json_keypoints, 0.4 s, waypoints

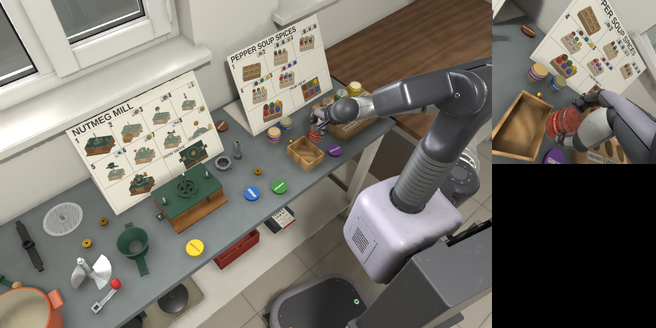R 493 -115 116, 0 0 -100, 99 -11 0, 40, tips 13 13 105, 20 65 105, 5 65 105, -8 36 47. Base. Camera -172 446 1019, 55 -25 -79, -41 -91 0
{"arm": {"points": [493.5, -115.0, 235.7, 463.3, -111.5, 115.8, 523.1, -118.2, 115.6], "thumb": [12.9, 12.7, 104.7], "index": [20.1, 65.4, 105.4], "middle": [4.5, 65.4, 105.3], "ring": [-8.2, 35.6, 47.0]}, "base": [0.0, 0.0, 0.000]}

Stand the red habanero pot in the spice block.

{"arm": {"points": [532.9, -222.3, 233.4, 511.6, -215.3, 113.4, 554.1, -231.1, 113.5], "thumb": [15.9, 47.9, 92.7], "index": [18.1, 46.5, 101.3], "middle": [4.5, 45.6, 98.4], "ring": [-8.1, 35.6, 46.9]}, "base": [-0.6, 0.7, 0.000]}
